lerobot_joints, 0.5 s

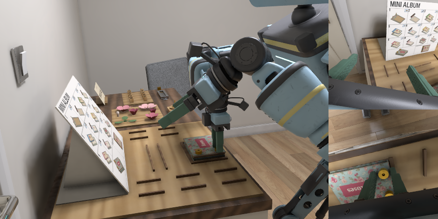R joints 112 7 -93 102 -96 87 -90, 400 42 47, 0 0 -100, -9 100 0, 31. L joints 70 57 -15 123 -119 79 22, 557 310 257, 77 -27 -58, -34 -94 -1, 110. Torso joints 396. Base. Camera 604 1015 482, -4 -96 -29, -100 6 -7
{"right_j1.pos": 112.2, "right_j2.pos": 7.4, "right_j3.pos": -93.4, "right_j4.pos": 102.2, "right_j5.pos": -96.0, "right_j6.pos": 87.4, "right_j7.pos": -90.4, "right_grip.pos": 28, "left_j1.pos": 69.7, "left_j2.pos": 57.0, "left_j3.pos": -15.3, "left_j4.pos": 123.4, "left_j5.pos": -118.8, "left_j6.pos": 78.5, "left_j7.pos": 22.0, "left_grip.pos": 100, "t1.pos": 396.0, "forward.pos": 0.0, "left.pos": 0.0, "turn_left.pos": 0.0}

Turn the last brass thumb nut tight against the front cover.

{"right_j1.pos": 113.5, "right_j2.pos": 7.1, "right_j3.pos": -94.8, "right_j4.pos": 102.0, "right_j5.pos": -95.0, "right_j6.pos": 86.3, "right_j7.pos": -143.4, "right_grip.pos": 28, "left_j1.pos": 69.8, "left_j2.pos": 57.0, "left_j3.pos": -15.3, "left_j4.pos": 123.4, "left_j5.pos": -118.8, "left_j6.pos": 78.5, "left_j7.pos": 22.0, "left_grip.pos": 100, "t1.pos": 396.0, "forward.pos": -0.1, "left.pos": -0.1, "turn_left.pos": 0.0}
